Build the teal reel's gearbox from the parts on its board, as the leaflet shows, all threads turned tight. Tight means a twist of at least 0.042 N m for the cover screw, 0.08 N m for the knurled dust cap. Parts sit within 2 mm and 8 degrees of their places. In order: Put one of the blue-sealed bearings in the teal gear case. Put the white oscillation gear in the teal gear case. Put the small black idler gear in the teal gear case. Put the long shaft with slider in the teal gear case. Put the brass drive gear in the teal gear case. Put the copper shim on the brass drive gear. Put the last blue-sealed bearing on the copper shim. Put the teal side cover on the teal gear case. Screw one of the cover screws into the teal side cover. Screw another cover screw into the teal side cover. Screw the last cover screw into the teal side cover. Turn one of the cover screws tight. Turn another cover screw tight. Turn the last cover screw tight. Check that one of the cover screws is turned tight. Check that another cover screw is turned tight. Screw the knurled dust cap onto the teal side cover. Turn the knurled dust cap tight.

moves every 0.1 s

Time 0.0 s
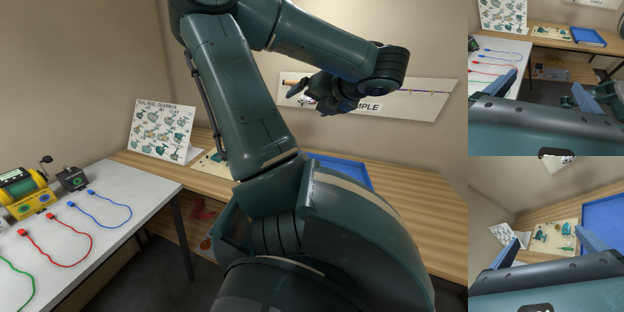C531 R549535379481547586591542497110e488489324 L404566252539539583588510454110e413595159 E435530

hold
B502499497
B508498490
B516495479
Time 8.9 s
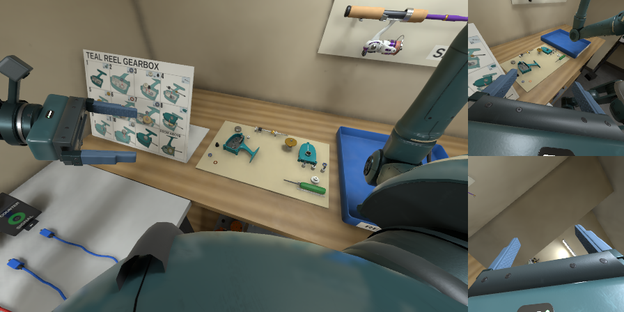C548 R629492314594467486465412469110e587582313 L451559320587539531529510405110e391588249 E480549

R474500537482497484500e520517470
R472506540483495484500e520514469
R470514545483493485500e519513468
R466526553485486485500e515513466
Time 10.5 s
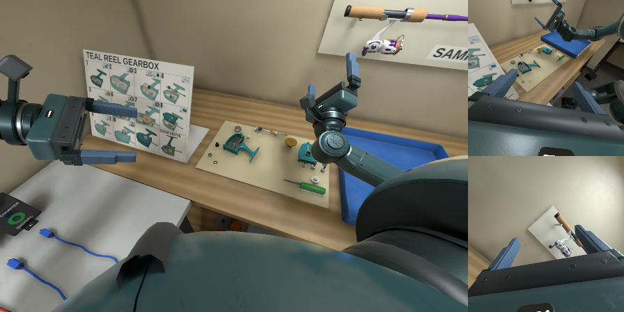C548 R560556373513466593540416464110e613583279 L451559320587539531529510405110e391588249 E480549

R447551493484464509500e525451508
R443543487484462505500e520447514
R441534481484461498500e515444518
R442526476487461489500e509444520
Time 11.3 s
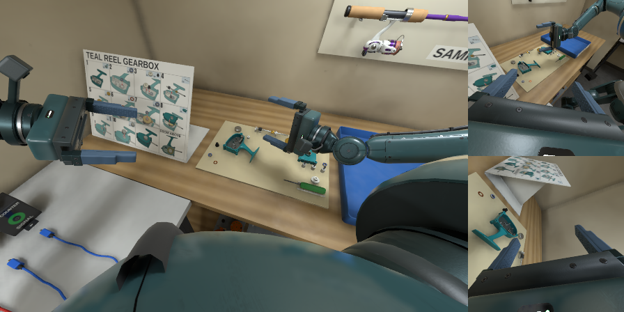C548 R523580358424512564493401510110e622539290 L451559320587540531529510405110e391588249 E480549

R508489507544483459500e500476497
R510483512549486462500e501485495
R511478515553489465500e502492494
R510477513555490467500e501498495
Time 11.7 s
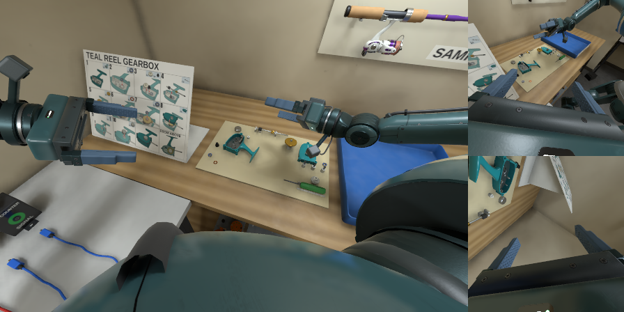C549 R530573360419512558452430447110e625531287 L453558319587539530529510405110e393587248 E480549

R509477511555490469500e502498495
R508478509554491469500e501500496
R508481507553491469500e502499495
R509484506553492469500e502500495
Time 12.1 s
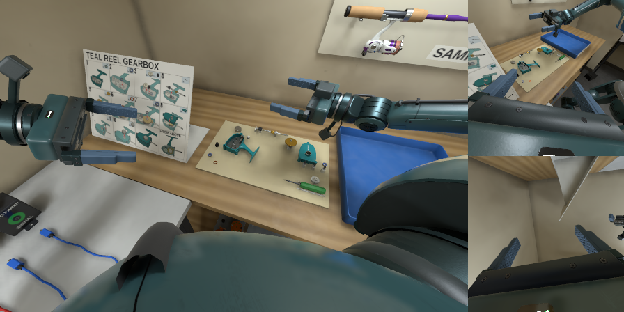C548 R531564366414505551452527417110e623531286 L451559320587539531529510405110e391588249 E480549

R510487505552492469500e502500495
R510490505550492469500e502501495
R512493505549493469500e502501495
R513496505547493469500e502502495
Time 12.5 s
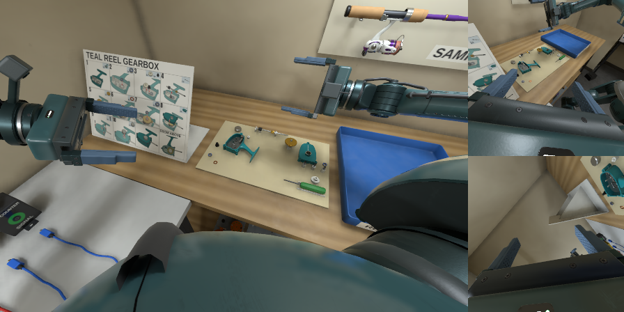C548 R536560368412508546488591461110e624531284 L451559320587539531529510405110e391588249 E480549

R514498506545492469500
R515501506543492470500
R516502506541492471500e501503497
R516504505538491471500e502503495
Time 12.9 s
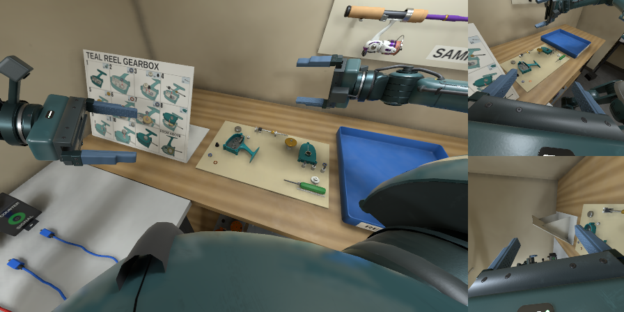C549 R545559369412519544532592524110e628531280 L454559319587539530529510405110e393587248 E480549

R515506504534490472500e501504498
R514509502528490474500e501502498
R511511499523489477500e501502498
R509513496518489479500e500501500
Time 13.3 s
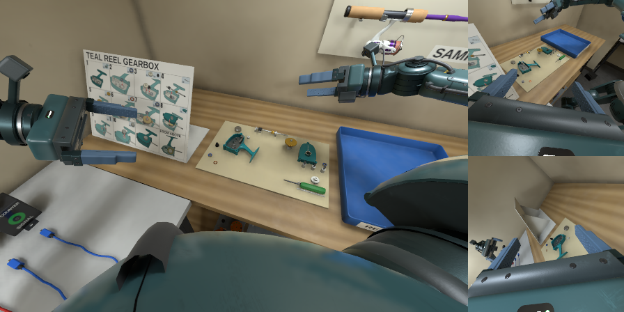C549 R551564370415534541553557562110e628532280 L453559319587539530529510405110e393587248 E480549

R507516493513488480500e500503501
R506518490507489481500e500503501
R505521488502490483500e500504502
R505523485497491484500e499504504
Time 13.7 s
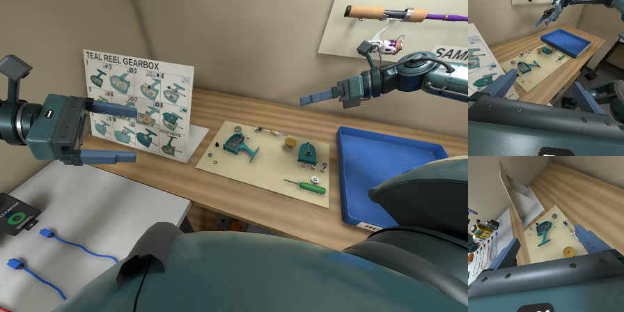C548 R550572367421553531554537576110e625534282 L451559320587540531529510405110e391588249 E480549

R506524483493493484500e499503504
R507525482491495484500
R508524482489497485500
R509524482487500485500
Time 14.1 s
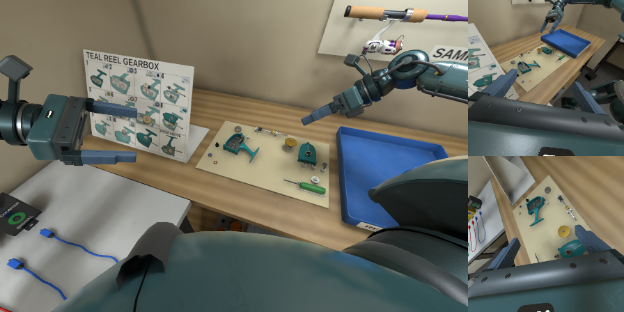C549 R557582358434573518558534574110e628534281 L454558319587540530529510405110e393587248 E480549

R511522483487502484500
R513519485488503485500
R514517487489505486500
R513515489490506486500
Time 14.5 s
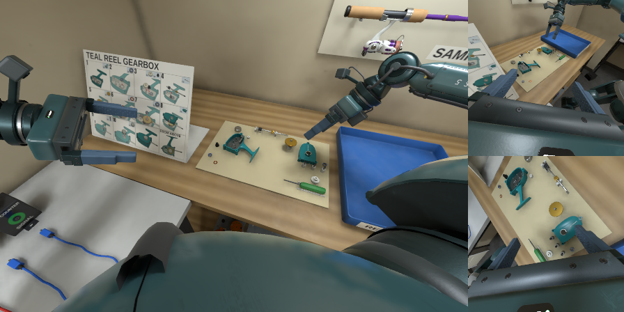C548 R559591353453588507569532564110e624535285 L451559320587540531529510405110e391588249 E480549

R513513490492506486500
R514511491493507487500
R514508493494507488500
R513507494495507489500
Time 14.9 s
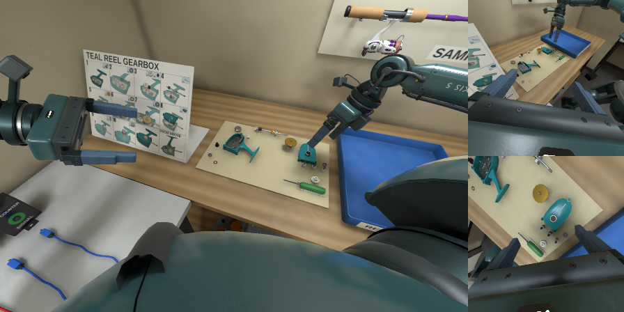C549 R568594348471596502581524554110e626536285 L453558319587540530529510405110e393587248 E480549

R513506495496507489500
R512505496497507490500
R511503497498507491500
R510503498499506491500
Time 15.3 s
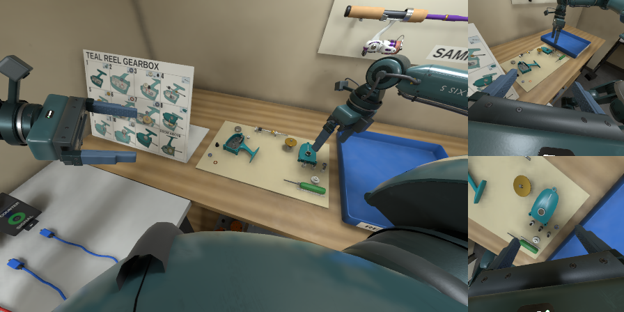C548 R571597348485599500589513544110e623537287 L451559320587540531529510405110e391588249 E480549

R510502498499506492500
R509502499499506493500
R508501499499505494500
R506501499499504495500
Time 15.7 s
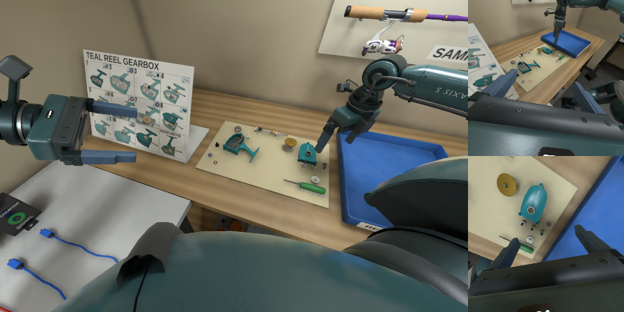C548 R574598348495600500593505537110e623538288 L451559320587540531529510405110e391588249 E480549

R505500499500503496500
R504500499500502497500
R504500500500502497500
hold
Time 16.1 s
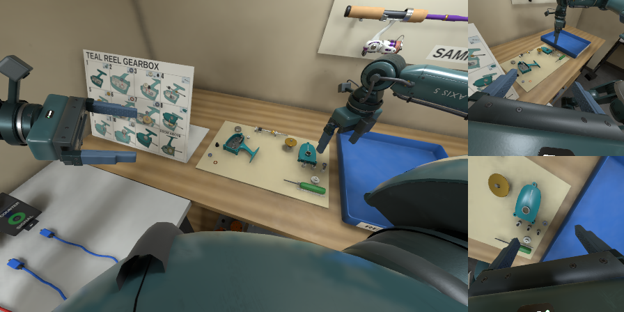C549 R579597346500600500594500533110e626537287 L453558319587540530529510405110e393587248 E480549

R501500500500501499500
hold
hold
R499502500500500500496 L496501500498497502495
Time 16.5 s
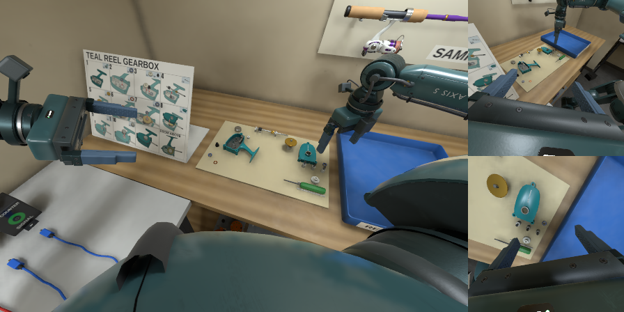C549 R579597346500600500595500532110e626537287 L453559319587540531529509405110e393587248 E480549

R499503500500500500484 L490501499496493503482
R499506499 L483502498494487505500
R500508499500500500481 L476503498491482507479
R500509499 L472503498491479507500
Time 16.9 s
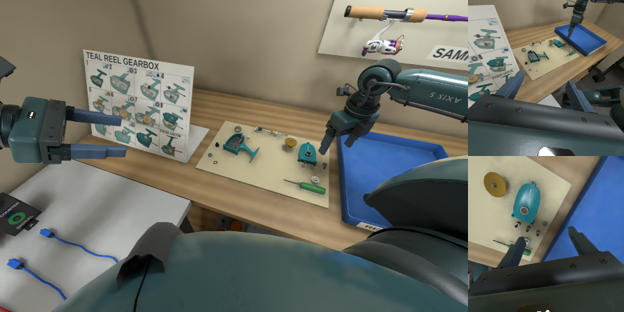C548 R576601347500600500594500533081e623539289 L442560319574551543549503413079e386585244 E480549

R499509500500500500482 L470503498492477507479
R499510499 L469503498493475505500
R499510499500499500481 L468502498495474504479
R499510499 L468501497497474502500
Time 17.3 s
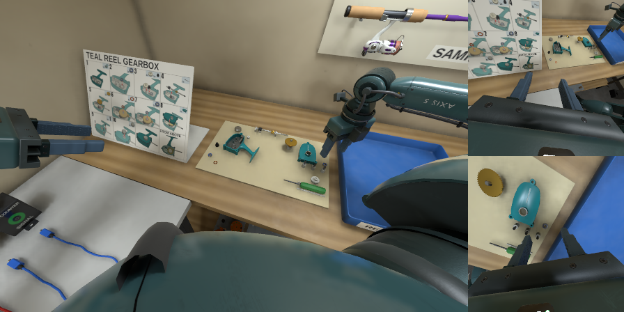C548 R575605347500600500594500533054e623539289 L429561318550560562577500437049e379579234 E480549

R499510499500500500481 L469501497499474501481e493496477
R499510499 L470501498501475500500
R499509500501500500484 L473500498502477499491
R499509500 L479499498503483499500
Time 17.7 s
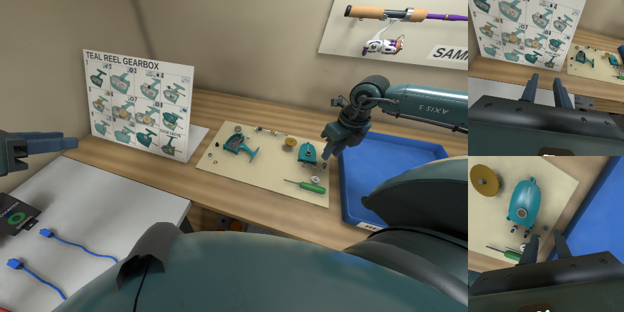C548 R575609347500600500594500533028e623540290 L417561317526559577595500468031e376578225 E480549

R500508499500500501493 L487500499502489499500
R500506499 L494501500501495499500
R500504500 L498500500
hold
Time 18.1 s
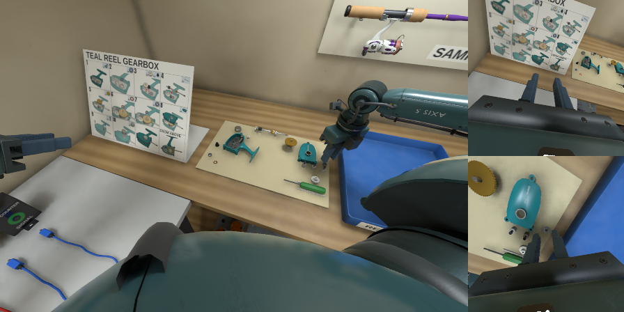C548 R575611346499600500594501533024e622540290 L414561317521557579597500474031e376578221 E480549

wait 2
R500501500
R500504500
R500506500500500499497
R501506500500500499497
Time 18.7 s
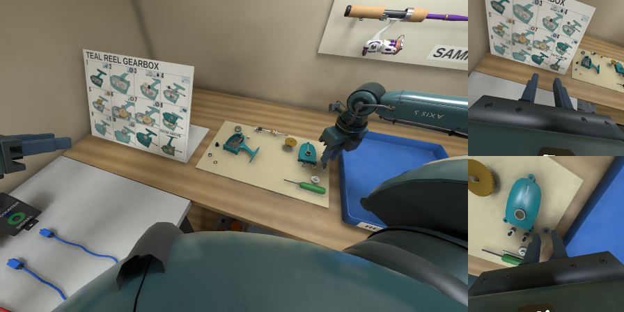C548 R575613346500600500594500533021e622541290 L414561317521557579597500474031e376578221 E480549

R500505500
R500505500
R500506500
R500506500
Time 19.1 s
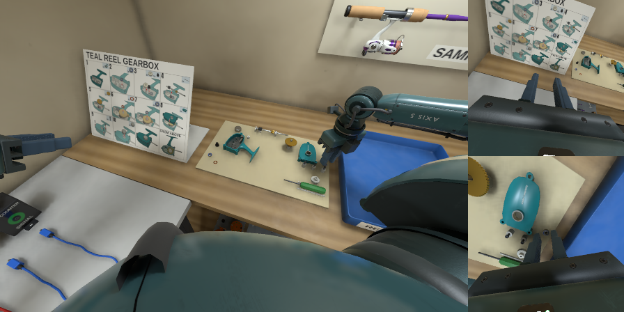C548 R575615346500600500594500533021e622541291 L414561317521557579597500474031e376578221 E480549

R500506500
R500506500
R500506500
R500505500
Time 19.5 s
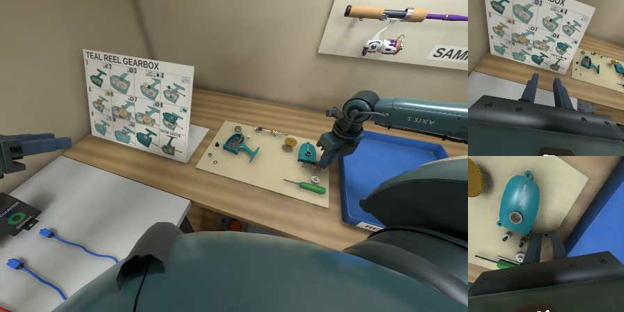C548 R575618346500600500594500533021e622542291 L414561317521557579597500474031e376578221 E480549

R500505500
R500506500
R500506500
R500500500
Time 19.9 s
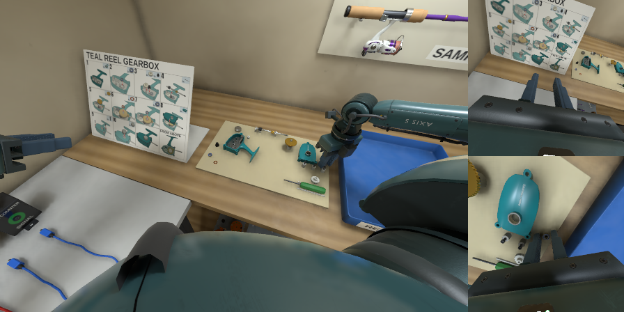C548 R575619347500600500594500533021e622542292 L414561317521557579597500474031e377578222 E480549

hold
hold
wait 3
R500499500
R500499500500501500495
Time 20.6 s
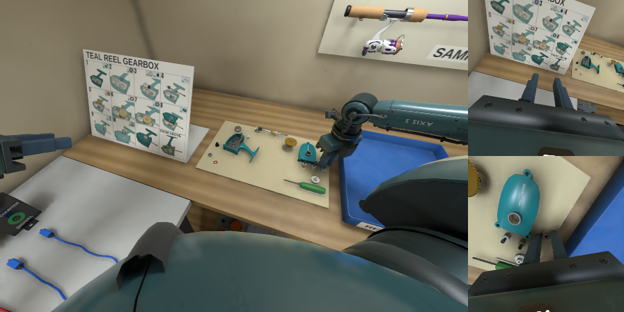C548 R575619346500600500594500533021e622542292 L414561317521557579597500474031e376578221 E480549

hold
R500499500500500500495
R500499500500499500495
hold
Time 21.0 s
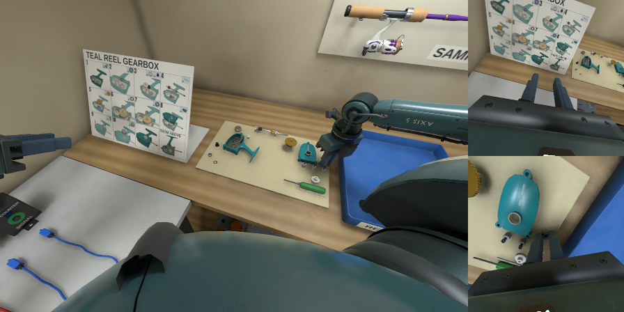C548 R575618346500600500594500533013e622542291 L414561317521557579597500474031e376578221 E480549

R500500500500500500496
hold
R500500500500500500496
R500500500500500500504
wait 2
R500495500
R500488500
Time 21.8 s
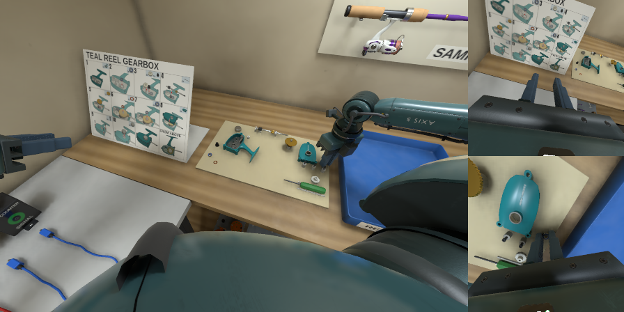C548 R575617346500600500594500533013e622542291 L414561317521557579597500474031e376578221 E480549

R498478501
R494472501
R483473505
R470480508499501500500
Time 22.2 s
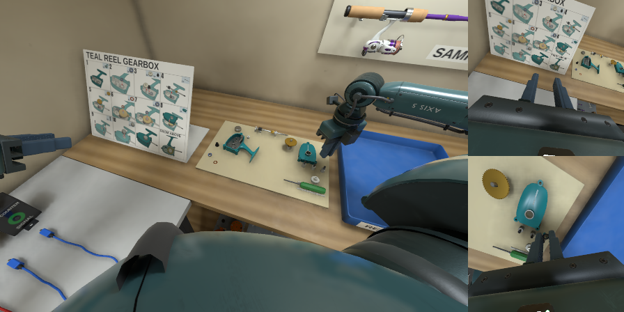C548 R570606348500600500594500533013e622542292 L414561317521557579597500474031e376578222 E480549

R457490513
R448497515500501500500
R443500516
R442500516501501500500
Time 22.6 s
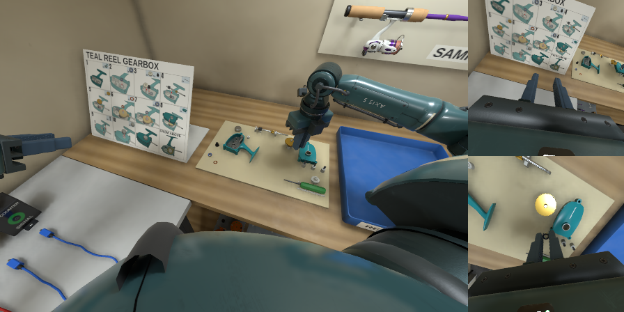C548 R547604354500600500595500531013e610555308 L414561317521557579597500474031e376578221 E480549

R442501516500502500500
R442500516e452516535
R443500516501501500500
R443500516501501500500
